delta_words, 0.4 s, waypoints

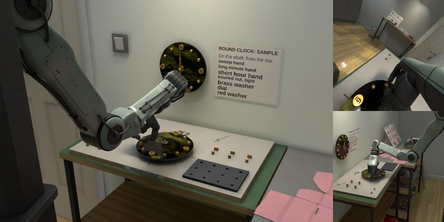R -100 603 1199, 0 100 0, -92 0 40, 8, tips 22 37 128, 23 76 131, 8 53 89, -13 49 79. Base. Camera 1517, -1 38 93, 100 2 0

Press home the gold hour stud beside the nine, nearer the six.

R left 11 away 6 ccw 4t500500500i500500500m500500499r500500499 B500500500
